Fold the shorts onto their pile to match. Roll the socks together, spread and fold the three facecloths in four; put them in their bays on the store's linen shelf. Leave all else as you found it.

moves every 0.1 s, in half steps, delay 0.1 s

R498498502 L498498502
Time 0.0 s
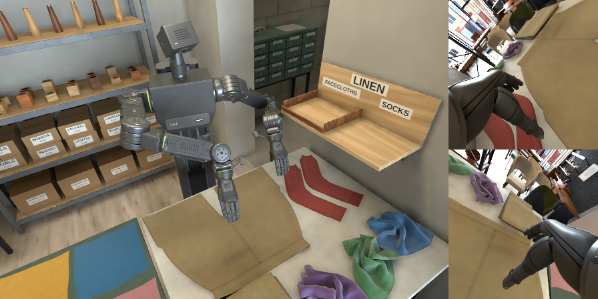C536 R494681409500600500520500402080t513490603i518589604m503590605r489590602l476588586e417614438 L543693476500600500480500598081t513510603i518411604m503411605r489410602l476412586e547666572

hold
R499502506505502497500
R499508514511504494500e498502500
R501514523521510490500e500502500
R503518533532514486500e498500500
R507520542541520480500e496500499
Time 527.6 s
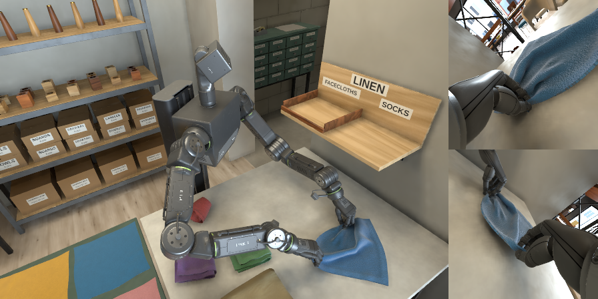C536 R559716379527596498596473494002t514535602i518551605m503550604r489547602l476548592e453663366 L601723418507599492441511580000t512467605i518453606m503456606r489462602l477460592e550691506

L493468515487494493500e508510537
L487458522484492490500e514510550
L481456529481490486500e508514557
L476458534481488486500e499518561
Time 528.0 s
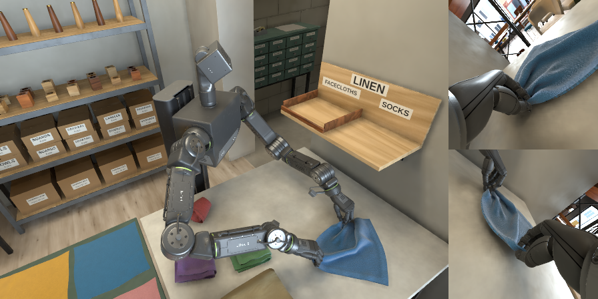C536 R559716379527596499596473494002t514535602i518551605m503550604r489547602l476548592e453663366 L600718419512598486439518577000t512467605i518453606m503456606r489462602l477460592e551692510

L473464539481488484500e492522564
L470470545481488484500e482526562
L475476542483490486500
L478484536486492489500
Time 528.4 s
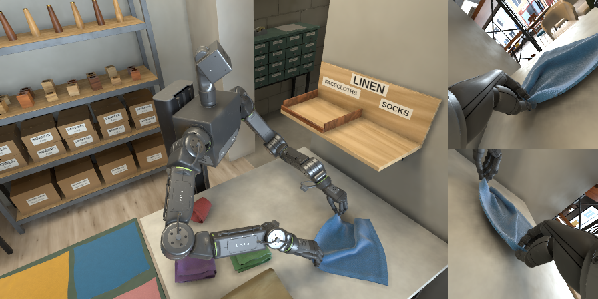C536 R559716379527596499596473494002t514535602i518551605m503550604r489547602l476548592e453663366 L596712426523594476436533569000t512467605i518453606m503456606r489462602l477460592e549697523

L487490524
hold
hold
hold
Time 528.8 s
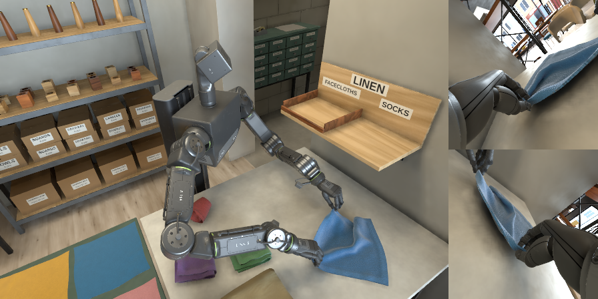C536 R559716379527596499596473494002t514535602i518551605m503550604r489547602l476548592e453663366 L595711428526593474435537567000t512467605i518453606m503456606r489462602l477460592e547698526

hold
R500494502 L499494504
R500480502e502484500 L499480504e502482500
R500462502e502466500 L500462502e502464498
R499444504e502450500 L500446502e502448498
R499440504e502444500 L498442502e500444498
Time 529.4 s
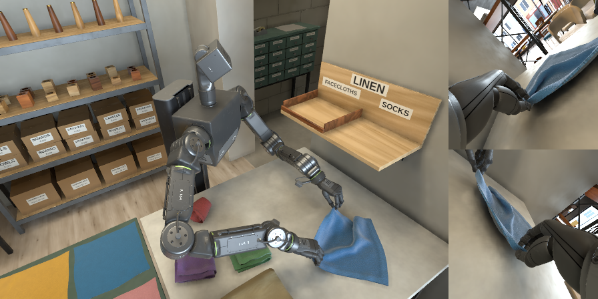C536 R559713379527596499596473494002t514535602i518551605m503550604r489547602l476548592e453661366 L595708429526593474435537567000t512467605i518453606m503456606r489462602l477460592e547696526

R499446504e502446500 L497446503e500444500
R500462502e502460500 L500462502e498458500
Le500476500
hold
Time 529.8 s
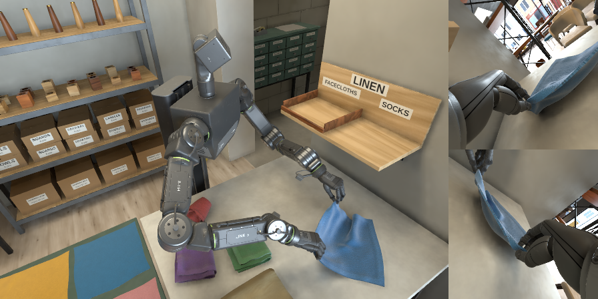C536 R559704379527596498596473494002t514535602i518551605m503550604r489547602l476548592e453652366 L595700429526593474435537567000t512467605i518453606m503456606r489462602l477460592e547687526

hold
hold
hold
hold
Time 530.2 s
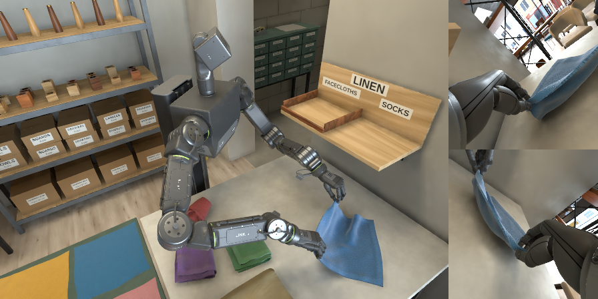C536 R559704379527596499596473494002t514535602i518551605m503550604r489547602l476548592e453652366 L595699428526593474435537567000t512467605i518453606m503456606r489462602l477460592e547687526

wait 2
R493498513498504498500 L493502513498496500500
R487498524499508494500 L487504522498494498500
R480500537498512489500 L480508537497490497500
R476498546497514487500 L476510544497488495500
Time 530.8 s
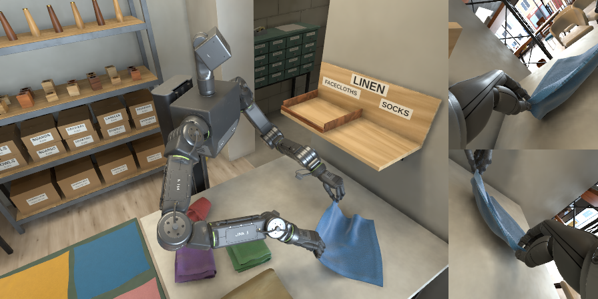C536 R558704381529596498595471492002t514535602i518551605m503550604r489547602l476548592e452653367 L594700430527593474434538565000t512467605i518453606m503456606r489462602l477460592e545688528

R473500549497518485500 L473514549495484495500
R472498551497518485500 L472516551495484495500
R472500551498520483500 L472516551495484495500
R472498551498518483500 L472514551497484495500
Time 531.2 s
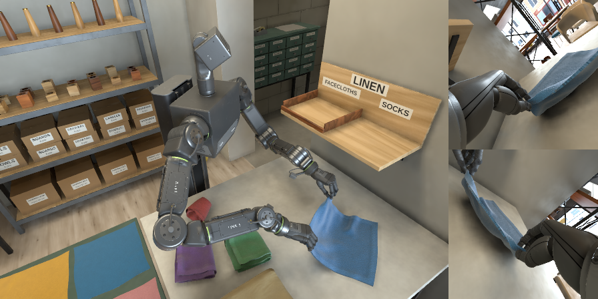C536 R554704388535593493592464484002t514536602i518551605m503550604r489547602l476548592e447659370 L590702438532591474430541559000t512467605i518453606m503456606r489462602l477460592e538692534

R476500546497516485500 L476512544497486495500
R480498535498512489500 L481508533
L487506520498494498500
R494498511 L494502511
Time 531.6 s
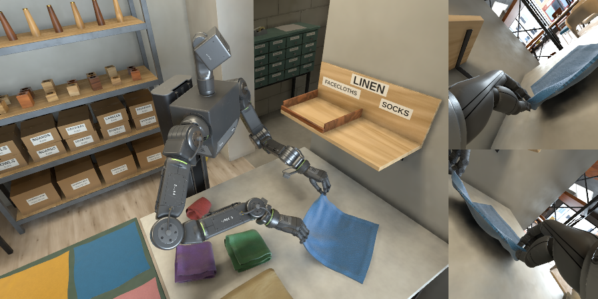C536 R551704395542590489587457477002t514536602i518551605m503550604r489547602l476548592e444665374 L586704444535590474427544553000t511467605i518453606m503456606r489462602l477460592e532695538

hold
hold
hold
hold
B494503498
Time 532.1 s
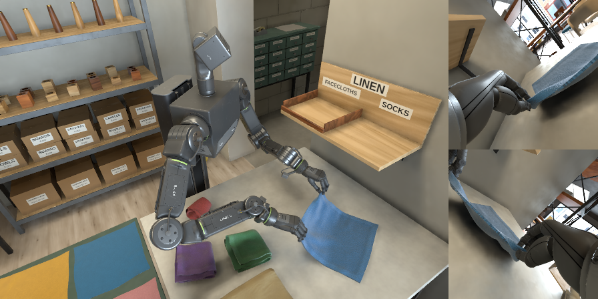C536 R551704396542590489587456476002t514536602i518551605m503550604r489547602l476548592e444665374 L586704445536590475427544552000t511467605i518453606m503456606r489462602l477460592e532695539

B483509495
B469517491
B458523488
B450527485
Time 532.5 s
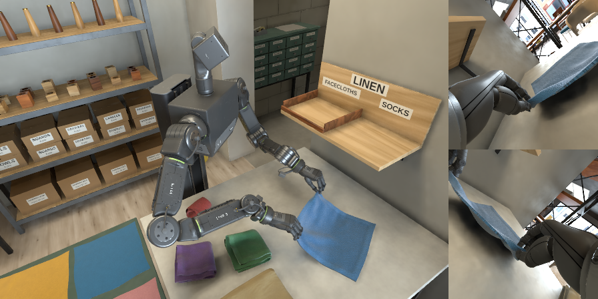C536 R544704401542590488586457474002t513536602i518551605m503550604r489547602l476548592e433665385 L580704450535590474428544554000t511467605i518453606m503456606r489462602l477460592e525695548

R499498504 B446529484
B444531483
B445530483
B450528485
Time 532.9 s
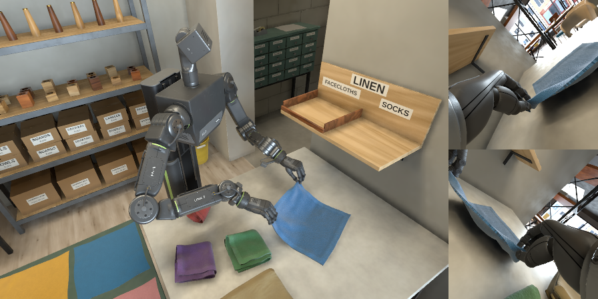C536 R524704419541590486585457470002t513536602i518551605m503551604r489547602l476548592e414665408 L562704466534590472430544557000t512467605i518453606m503456606r489462602l477460592e513695566

B457523487
B467518490
B479511494
hold
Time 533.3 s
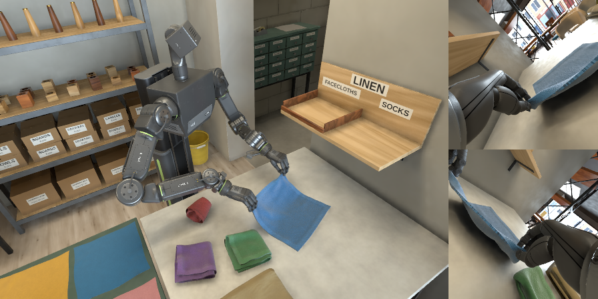C536 R511704432541590484584456468002t513536602i518551605m503551604r489547602l476548592e403665421 L551704478533590471432544559000t512467605i518453606m503456606r489462602l477460592e507695576

hold
hold
hold
hold
